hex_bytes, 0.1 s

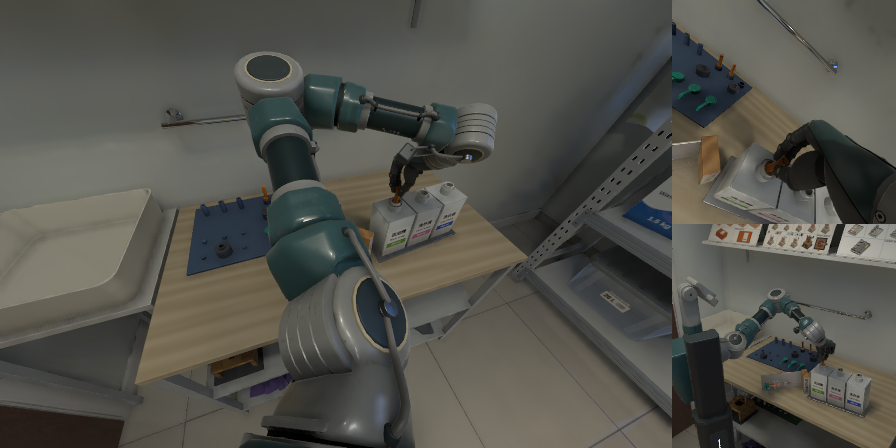R 163 345 465, -3 100 6, -34 -7 94, 3, tips 16 39 124, 24 57 125, 7 56 125, -10 43 56, -22 42 51. Base. Head -84 45. Camera 566, 0 71 70, 100 0 0

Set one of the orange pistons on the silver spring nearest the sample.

800800800800800800FFF800800800800800800800800800800800800800800800800800800800800
